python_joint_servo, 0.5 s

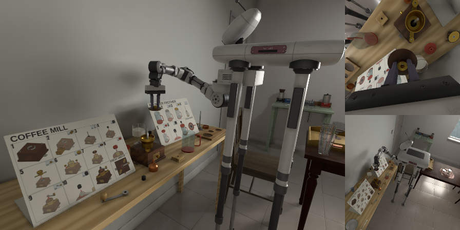R joints 18 110 -75 115 -65 95 -50, 534 288 277, -1 0 -100, 50 87 0, 24. Torso joints 644. Base. Camera -182 1087 490, 57 -78 -24, -80 -60 3
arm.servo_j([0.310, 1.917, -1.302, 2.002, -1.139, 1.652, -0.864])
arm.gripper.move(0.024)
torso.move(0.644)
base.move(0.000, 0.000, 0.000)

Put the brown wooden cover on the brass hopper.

arm.servo_j([0.000, 1.909, -1.460, 1.900, -1.212, 1.553, -0.705])
arm.gripper.move(0.000)
